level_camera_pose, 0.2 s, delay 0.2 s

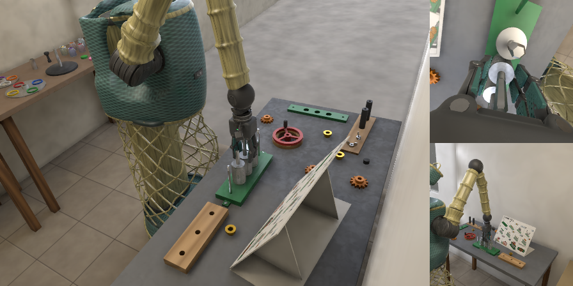R 33 744 941, 1 100 0, -86 0 51, 45. Base. Camera 862, -6 59 81, 100 10 0
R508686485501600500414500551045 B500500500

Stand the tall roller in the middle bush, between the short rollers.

R508686485500600500414500551057
